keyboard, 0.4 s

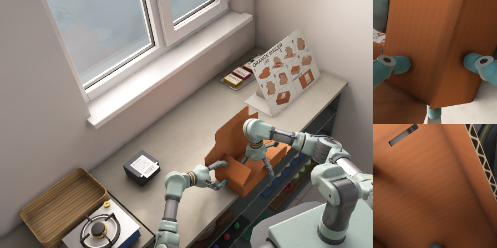R 149 1275 985, 3 100 -3, -28 -2 -96, 142, tips 0 -82 147, 70 40 147, -70 42 146. L -9 1216 934, 75 44 50, 19 58 -79, 66, tips 0 45 147, 34 -20 147, -34 -20 147. Base. Camera 1291, -9 70 71, 99 13 0

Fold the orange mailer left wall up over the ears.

R> x10 index 1 1 0 middle -1 -1 1 L> d3 s3 z56 thumb 0 35 3 index 54 -31 4 middle -48 -27 7
